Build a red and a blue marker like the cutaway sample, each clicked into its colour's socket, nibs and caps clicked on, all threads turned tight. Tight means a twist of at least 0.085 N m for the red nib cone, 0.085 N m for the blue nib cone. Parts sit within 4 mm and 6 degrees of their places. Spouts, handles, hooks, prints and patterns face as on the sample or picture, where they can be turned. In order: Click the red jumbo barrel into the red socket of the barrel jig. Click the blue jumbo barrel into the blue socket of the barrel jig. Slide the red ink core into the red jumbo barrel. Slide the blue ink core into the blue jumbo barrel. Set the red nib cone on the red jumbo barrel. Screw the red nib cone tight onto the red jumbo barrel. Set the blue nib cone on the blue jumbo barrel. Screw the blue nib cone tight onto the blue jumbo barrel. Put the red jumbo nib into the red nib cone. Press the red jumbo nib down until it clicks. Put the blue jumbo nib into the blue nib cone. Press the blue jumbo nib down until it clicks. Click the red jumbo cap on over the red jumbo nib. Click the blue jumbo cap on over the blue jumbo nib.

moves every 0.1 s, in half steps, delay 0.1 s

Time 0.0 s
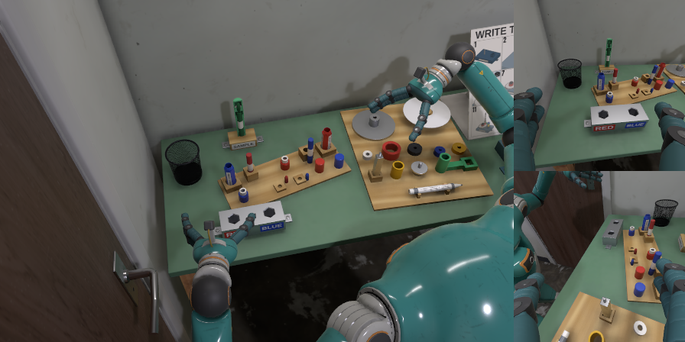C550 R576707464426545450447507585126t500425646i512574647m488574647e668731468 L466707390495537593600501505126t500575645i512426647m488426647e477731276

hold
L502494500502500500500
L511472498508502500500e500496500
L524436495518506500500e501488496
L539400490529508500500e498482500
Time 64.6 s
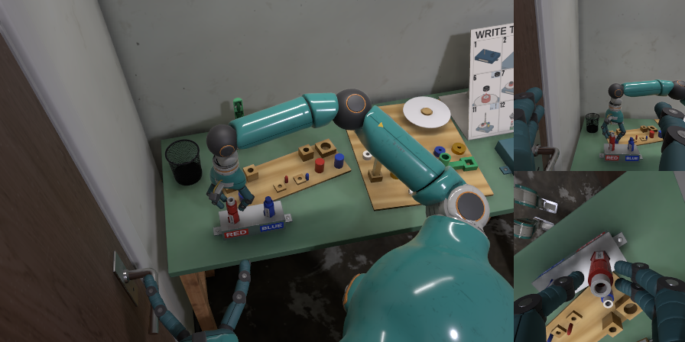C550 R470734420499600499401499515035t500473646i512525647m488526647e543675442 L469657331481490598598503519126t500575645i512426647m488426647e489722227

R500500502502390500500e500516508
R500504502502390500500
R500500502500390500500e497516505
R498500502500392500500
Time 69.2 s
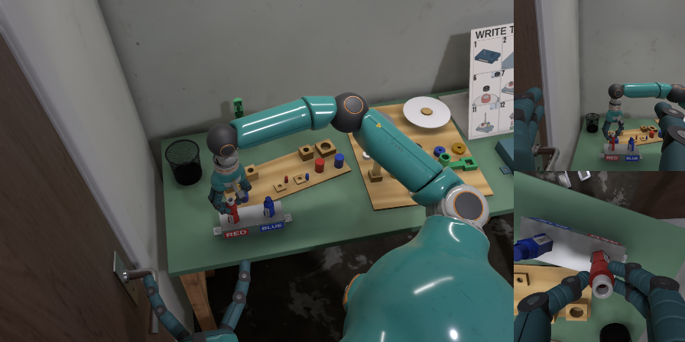C550 R470735421499600499406499467019t500482645i512518646m488519647e543677443 L469657331481490598598503519126t500575645i512426647m488426647e490722227

R500500498500606498500
R500500498500604498500e500486490
R500500498500604500500
R500500498498606500500e502480488
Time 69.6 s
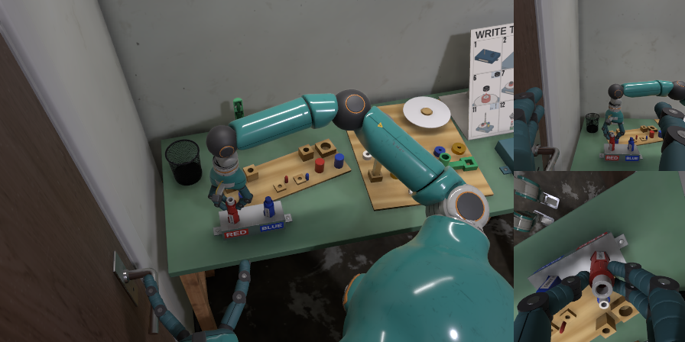C550 R470735420499600501410499544019t500482645i512518646m488519647e543674441 L469657331481490598598503519126t500575645i512426647m488426647e490722227

R498500498498606500500
R498500498500606500500
R498500498500604500500e499482484
R498500500498606500500
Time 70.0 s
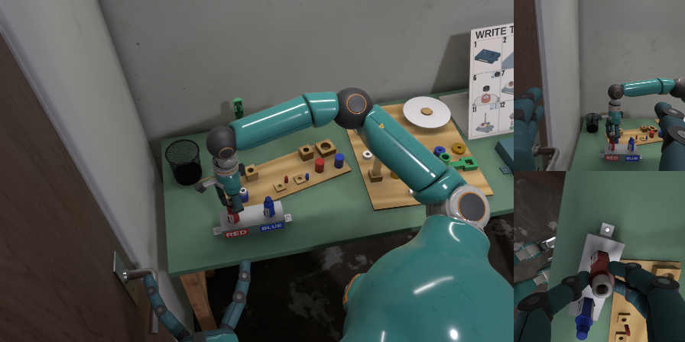C550 R470735420499600501468499595019t500482645i512518646m488519647e543670438 L469657331481490598598503519126t500575645i512426647m488426647e490722227

R498500500498606500500e498482481
R498500500500604500500
R498500500500604500500
R498500500498606500500e494484478
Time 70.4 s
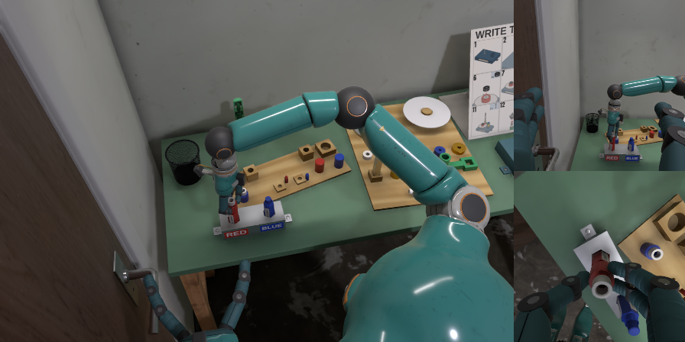C550 R469735420500600501546499589019t500482645i512518646m488519647e543667434 L469657331481490598598503519126t500575645i512426647m488426647e490722227

R498500500498604500500
R498500500500598500500
R498500502500562500500
R500500500500522500500
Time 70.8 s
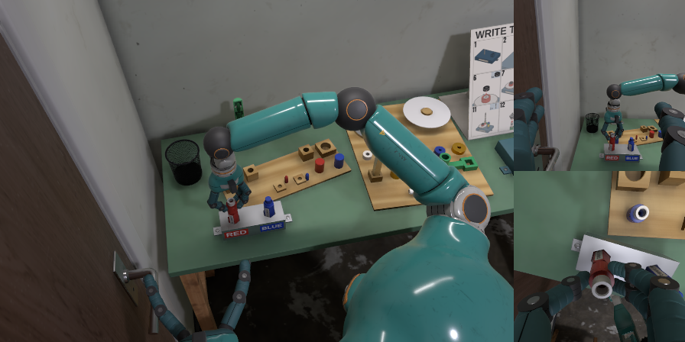C550 R469735420501600501590499543019t500482645i512518646m488519647e542664430 L469657331481490598598503519126t500575645i512426647m488426647e490722227

R500500500t500510497i500493498m500490497
hold
Rt500508497i500494498m500493497
Rt500503499i500498500m500498500
Rt500500499i500501500m500501500
Rt500498500i500502500m500502500
Rt500497500i500503500m500503500
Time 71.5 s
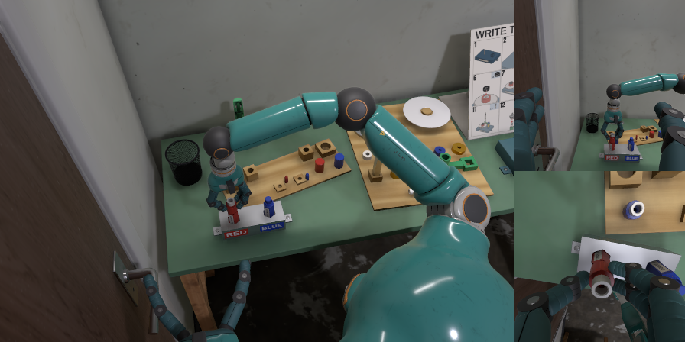C550 R469735420501600501591499541023t500480645i512519647m488521647e542664430 L469657331481490598598503519126t500575645i512426647m488426647e490722227

Rt500496500i500504500m500504500
Rt500494500i500506500m500506500
Rm500504500
Rm500502500
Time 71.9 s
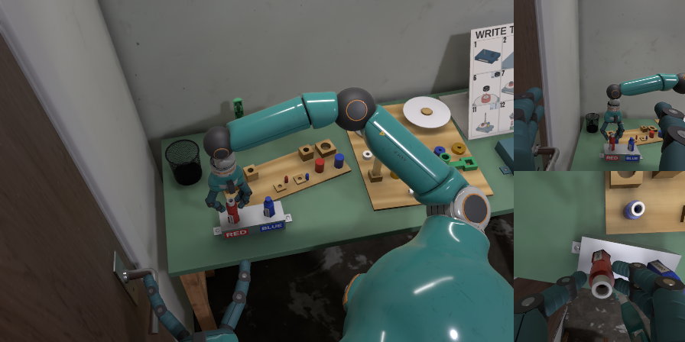C550 R469735420501600501591499541033t500475646i512524647m488526647e542664430 L469657331481490598598503519126t500575645i512426647m488426647e490722227

Ri500501500
hold
R500498500
R500496500498492500500
R500498500498456500500e503502505
R502500500500416500500
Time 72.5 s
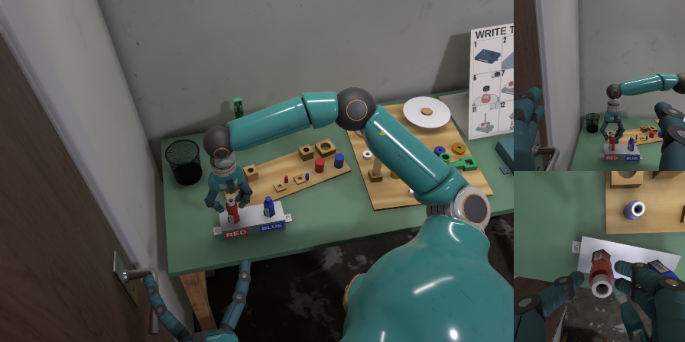C550 R469734420501600500588499547035t500474646i512525647m488526647e542665431 L469657331481490598598503519126t500575645i512426647m488426647e490722227

R502500498502396502500
R502500498500394502500
R502500500500394500500e499516516
R502500500502394500500
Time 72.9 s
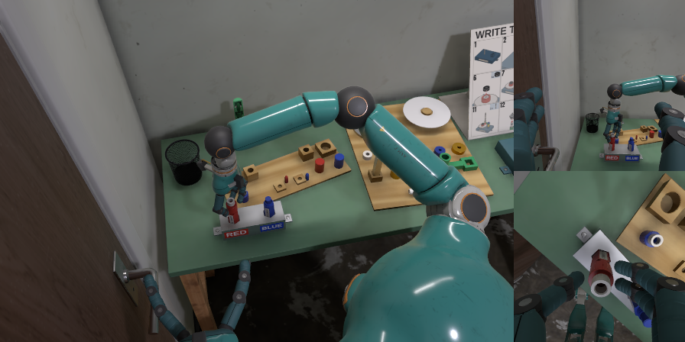C550 R470734420500600500531500595035t500473645i512525647m488526647e542668435 L469657331481490598598503519126t500575645i512426647m488426647e490722227

R502500500502394500500
R502500500500394500500e501516515
R502500500500394500500
R502500500500394500500
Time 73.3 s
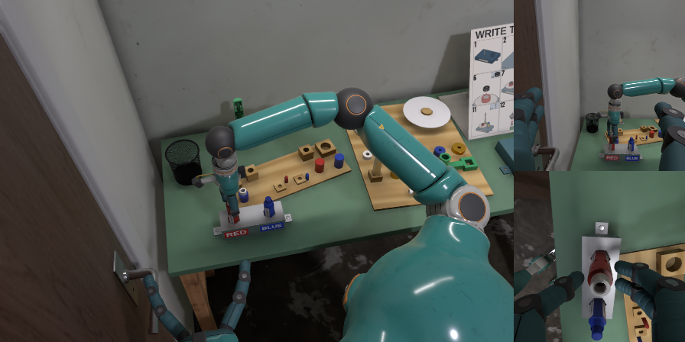C550 R470734420500600500453499588035t500473645i512525647m488526647e543672439 L469657331481490598598503519126t500575645i512426647m488426647e490722227

R502500502500394500500e503514513
R502500502500394500500
R500500502500394502500
R500502502500394500500e500518510
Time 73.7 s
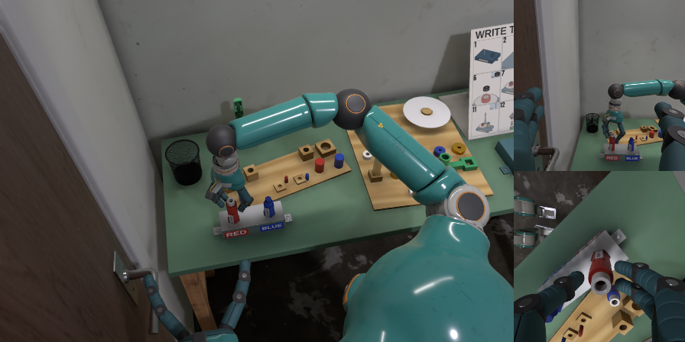C550 R470734420500600500404500528035t500473646i512525647m488526647e543676442 L469657331481490598598503519126t500575645i512426647m488426647e490722227

R500500502502392500500
R500500502502392500500e497514505
R500500502500394500500
R498500502500394500500e499516506
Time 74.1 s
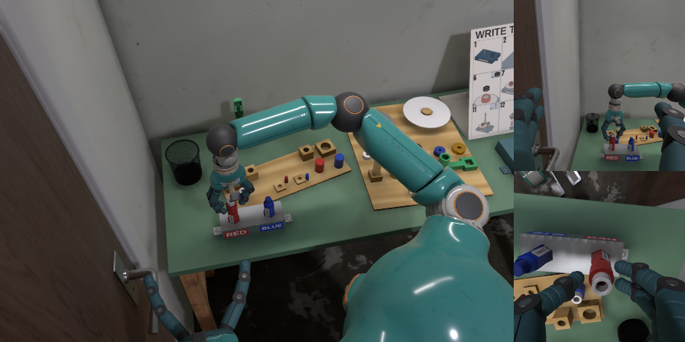C550 R470734421500600500414500449035t500473645i512525647m488526647e542679443 L469657331481490598598503519126t500575645i512426647m488426647e490722227

R498502502500394500500
R498500502500392500500e498510502
R500502500502394500500
R498498500502394502500
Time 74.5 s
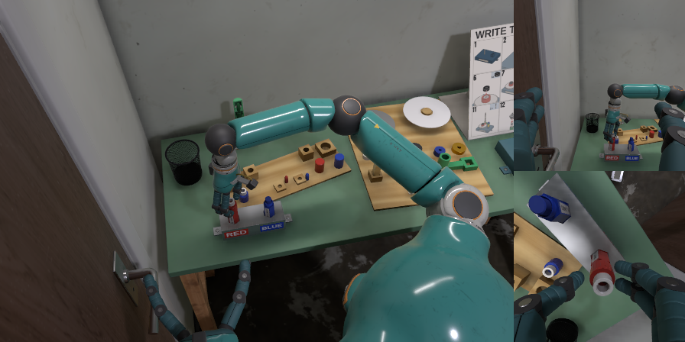C550 R470734421500600499476500403035t500473645i512525647m488526647e541682444 L469657331481490598598503519126t500575645i512426647m488426647e490722227

R498502500500392500500e494514501
R498500500500394500500
R498500498500394500500
R498500500500394500500e496508499
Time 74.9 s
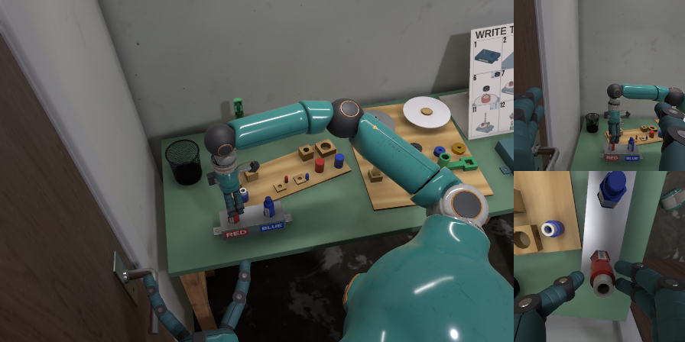C550 R469734421500600500553499415035t500473645i512525647m488526647e540685444 L469657331481490598598503519126t500575645i512426647m488426647e490722227

R498500500500394502500
R498500498502394502500
R500502498502394500500e496506499
R500500498500400500500
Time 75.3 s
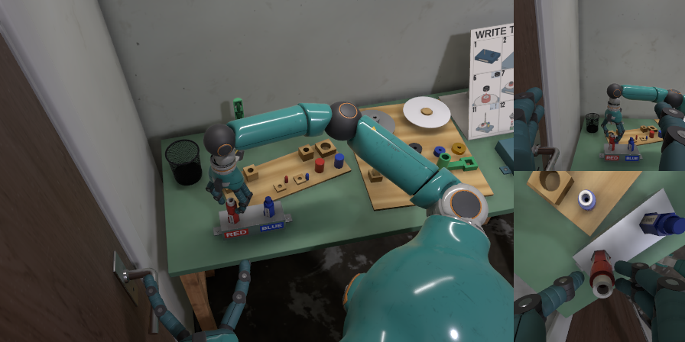C550 R469735421500600500598500480035t500473645i512525647m488526647e539687444 L469657331481490598598503519126t500575645i512426647m488426647e490722227

R498498498500438500500
R500500500500478500500
R500500500
hold
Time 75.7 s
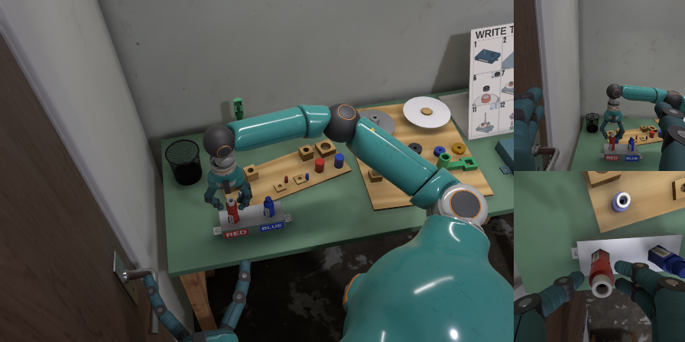C550 R469734420501600500598499518035t500473645i512525647m488526647e539688444 L469657331481490598598503519126t500575645i512426647m488426647e490722227

Rt500504500i500496500m500495500
Rt500505500i500495500
Rt500505500i500495500m500495500
Rt500505500i500495500m500495500
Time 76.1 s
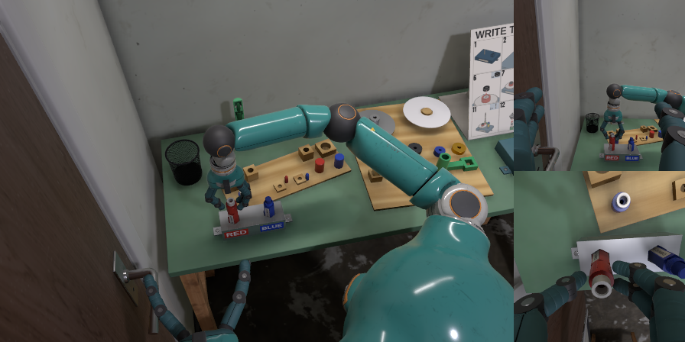C550 R469734420501600500599499517027t500478645i512521647m488522647e539688444 L469657331481490598598503519126t500575645i512426647m488426647e490722227

Rt500505500i500495500m500495500
Rt500505500i500495500m500494500
Rt500500499i500495500m500500499
Rt500506498i500496499m500495498
Rt500512495i500492497m500490496
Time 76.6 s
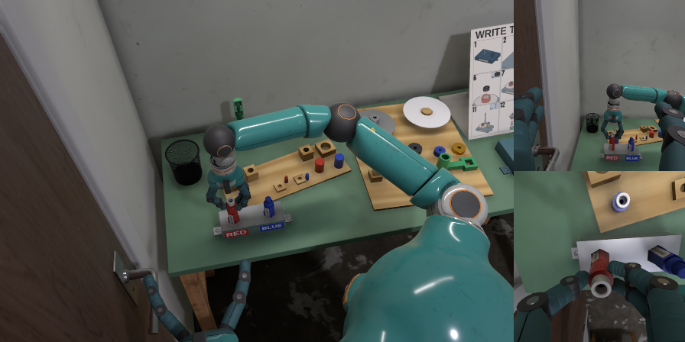C550 R469734420501600500599499517021t500481645i512517647m488519647e539688444 L469657331481490598598503519126t500575645i512426647m488426647e490722227

Rt500515494i500491496m500488496
R500500500500506500500t500512496i500493497m500491497
R500500500500544500500i500492497m500491497
R500500502500584500500e502488498
R502500502500602500500
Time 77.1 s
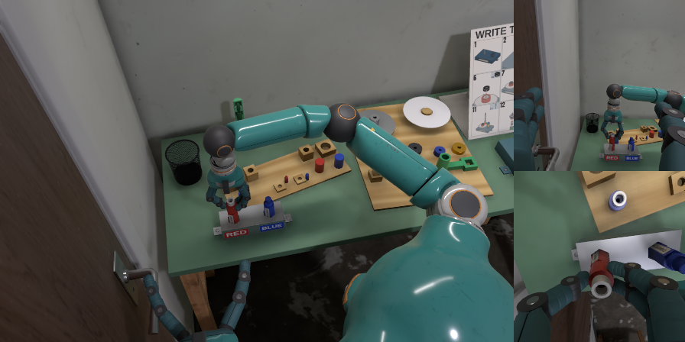C550 R469735420501600500600499495019t500482645i512517646m488519646e539687444 L469657331481490598598503519126t500575645i512426647m488426647e490722227

R502500502500606500500t500512496i500491497m500490497
R502500502500606500500t500514495i500490497m500489497e502490500
R500500502500606500500t500515494i500489496m500487496
R502500500498608500500t500516494i500488496e504490501
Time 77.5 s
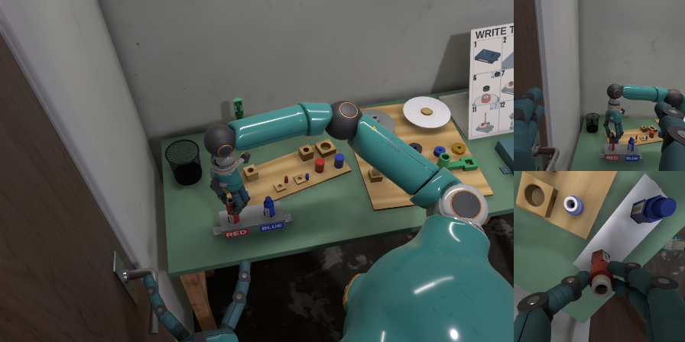C550 R469735421500600500566500425019t500482645i512517647m488519647e540685444 L469657331481490598598503519126t500575645i512426647m488426647e490722227

R502500500498606500500m500486495 Le495502503
R502500500500606500500i500488495e503484496
R502500500500608498500
R502500498498606500500e505482497
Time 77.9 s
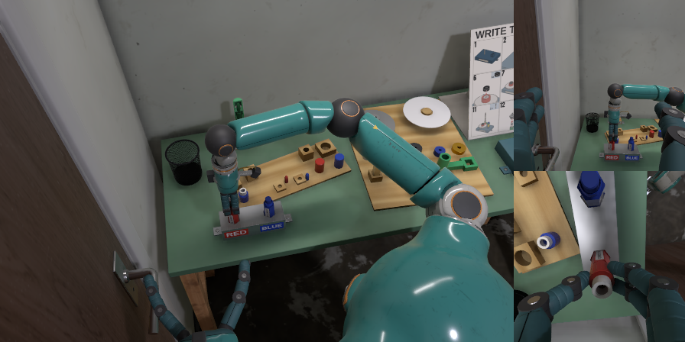C550 R470735421500600500492500400019t500482645i512517646m488519647e541682444 L469657331481490598598503519126t500575645i512426647m488426647e490722227

R502500500498606500500
R502500498500606500500
R500500498500606500500e503484495
R500500498498604500500
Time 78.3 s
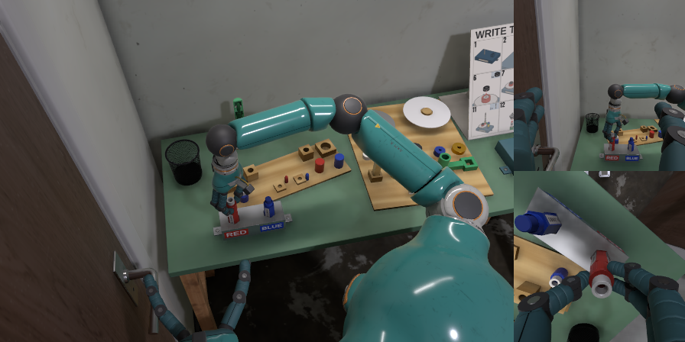C550 R470735421499600500423500436019t500482645i512517646m488518647e542679443 L469657331481490598598503519126t500575645i512426647m488426647e490722227

R500500498498606500500e504482493
R500500498498606500500
R500500498500606498500
R500500498500606500500e500480488
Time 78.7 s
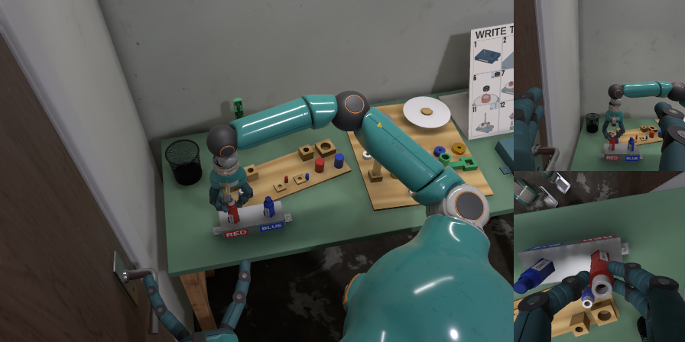C550 R470735420500600500401500511019t500482645i512517646m488518647e542676442 L469657331481490598598503519126t500575645i512426647m488426647e490722227

R498500498500606500500
R498500498498606500500
R498500498498608500500e501482486
R498500500500608500500
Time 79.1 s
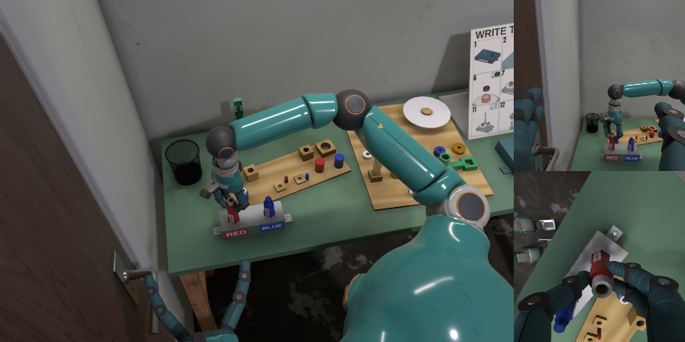C550 R470735420500600500438500579019t500482645i512517646m488518647e543672439 L469657331481490598598503519126t500575645i512426647m488426647e490722227

R498500500500606500500
R498500500500606500500e499482484
R498500500500606500500
R498500500498606500500e500482482
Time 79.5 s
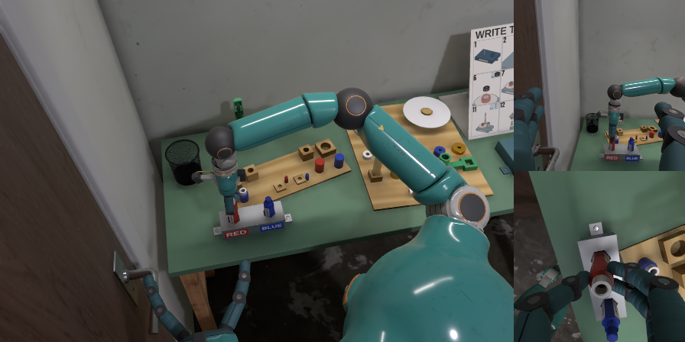C550 R470735420500600501514499599019t500482645i512517646m488518647e542668435 L469657331481490598598503519126t500575645i512426647m488426647e490722227

R498500502498606500500
R498500502500606500500
R498500500500598500500e498482479
R500500500500562500500
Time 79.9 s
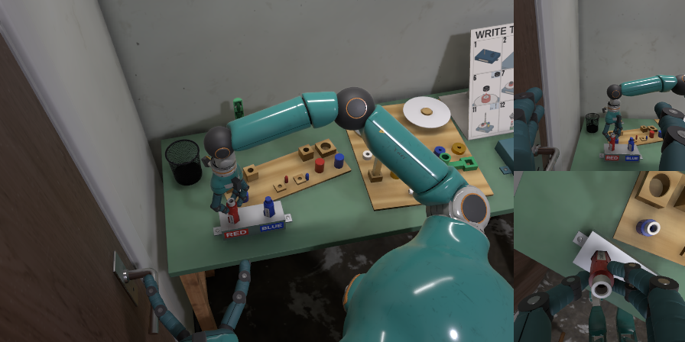C550 R469735420500600500580500560019t500482645i512517646m488518647e542665431 L469657331481490598598503519126t500575645i512426647m488426647e490722227

hold
hold
hold
R500500498500512500500
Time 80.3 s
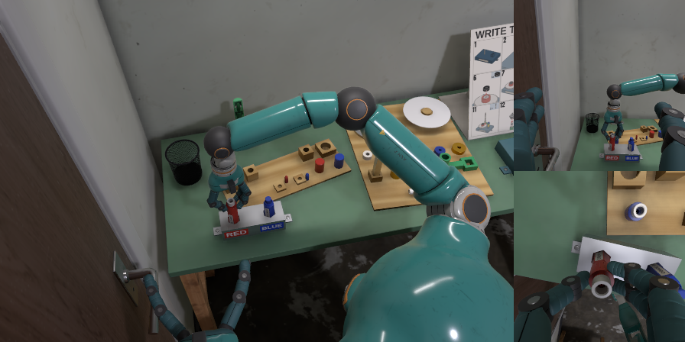C550 R469735420500600500589500545019t500482645i512517646m488519647e542664431 L469657331481490598598503519126t500575645i512426647m488426647e490722227

R500500498500520500500
R500500498500514500500
hold
hold
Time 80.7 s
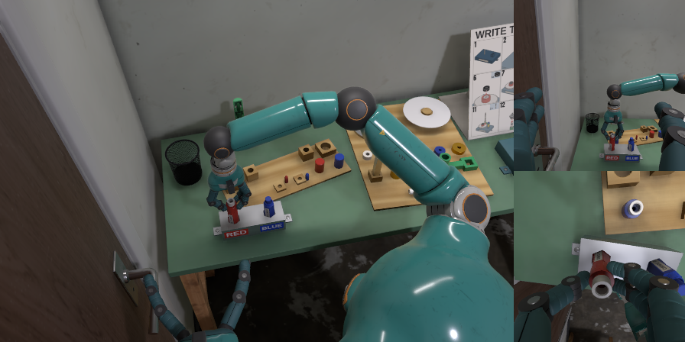C550 R469735421500600500593500537019t500482645i512516646m488519647e542664430 L469657331481490598598503519126t500575645i512426647m488426647e490722227

Rt500512495i500492497m500489496
Rt500504498i500497499m500496499
Rt500499500i500501500m500501500
Rt500498500i500502500m500502500
Rt500497500i500504500m500503500
Rt500496500i500505500m500504500
Rt500491500i500511500m500507500
Ri500512501m500505500
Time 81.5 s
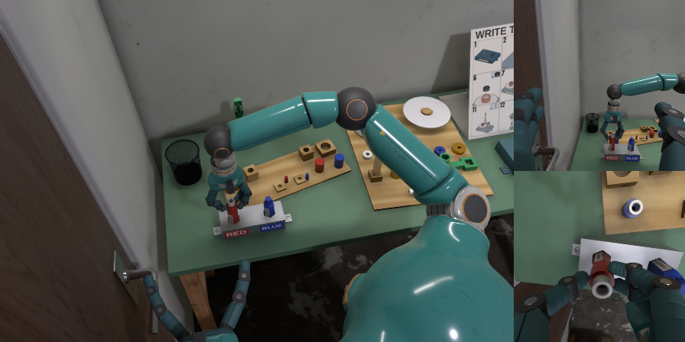C550 R469735420500600500593500536028t500477645i512520646m488524647e542664430 L469657331481490598598503519126t500575645i512426647m488426647e490722227

Rt500495500
Ri500502500
R499500504500502500500i500499500
R503504513500506498500
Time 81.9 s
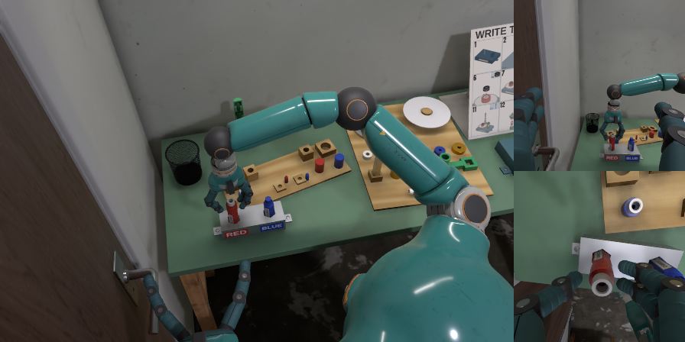C550 R469735420500600500593500536041t500471646i512530647m488528647e542664430 L469657331481490598598503519126t500575645i512426647m488426647e490722227

R506510528500510498500
R512520551500518498500
R515528573501526496500e510506519
R518530579501530496500e505500507
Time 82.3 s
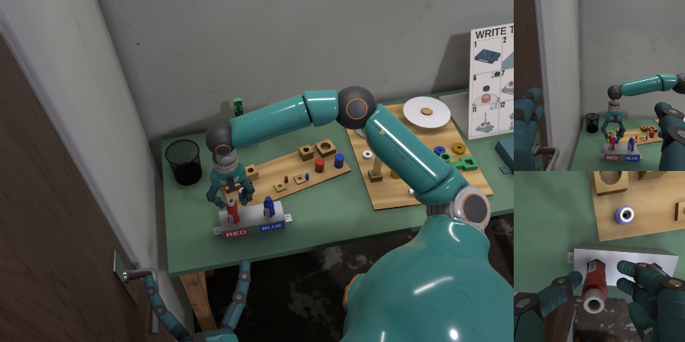C550 R471738429502600501597498526040t500471646i512528647m488528647e543666434 L469657331481490598598503519126t500575645i512426647m488426647e490722227

R517526577501528496500e503502505
R512520558500522498500e501504506
R508514539500514498500e500504502
R504506519
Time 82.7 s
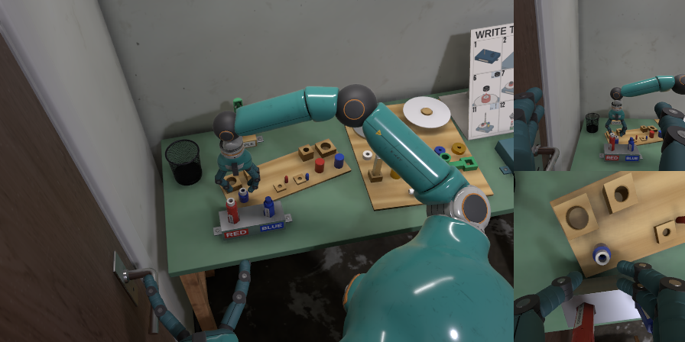C550 R474743443504600500600496507040t500471646i512528647m488528647e544666435 L469657331481490598598503519126t500575645i512426647m488426647e490722227

R501504504502502500500
hold
hold
R500512498500500498500
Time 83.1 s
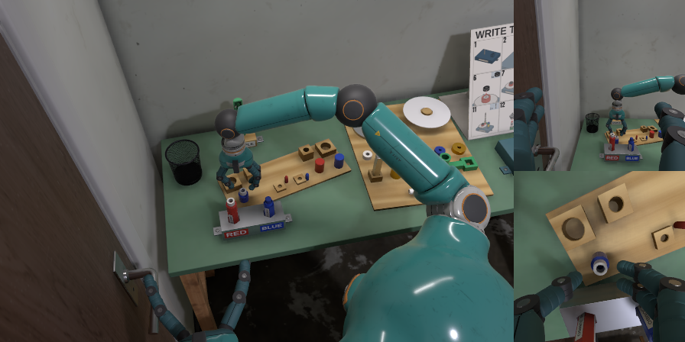C550 R474744444504600501600496505040t500471646i512528647m488528647e544666435 L469657331481490598598503519126t500575645i512426647m488426647e490722227

R498526498498500498500
R498540500
R500546500e486514497
R500542498e491510496
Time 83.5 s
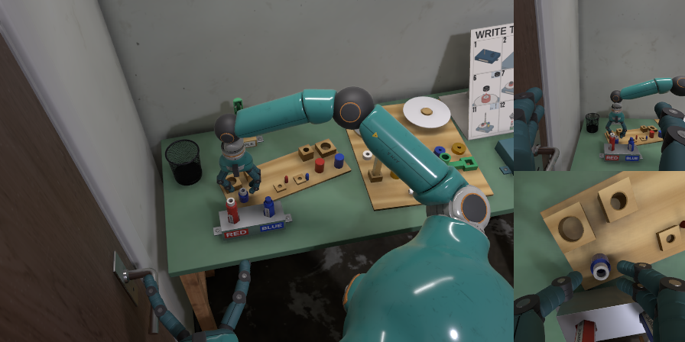C550 R474751444505600500600495505040t500471646i512528647m488528647e541669435 L469657331481490598598503519126t500575645i512426647m488426647e490722227

R500532500
R500518500
R500506500
hold
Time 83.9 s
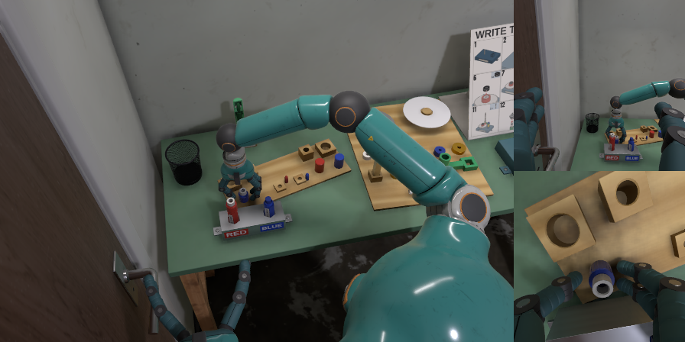C550 R474756444505600500600495505040t500471646i512528647m488528647e541671435 L469657331481490598598503519126t500575645i512426647m488426647e490722227

hold
Rt500505500i500495500m500494500
hold
Rt500505500i500495500
Rt500505500i500495500m500494500
